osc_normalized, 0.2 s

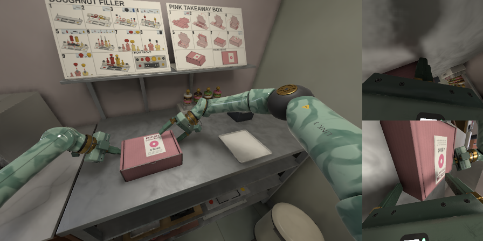R 611 -107 63, -1 79 -61, -13 60 79, 110. L 625 122 22, 20 -62 -76, 86 -26 44, 0. Base. Head -18 35. Camera 191 -27 454, 78 -25 -57, -31 -95 0

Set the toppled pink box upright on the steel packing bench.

[0.002, -0.050, -0.003, -0.006, 0.006, 0.003, -1.00, -0.001, 0.041, 0.002, 0.000, 0.000, 0.000, 1.00, 0.000, 0.000, 0.000, 0.000, 0.000]
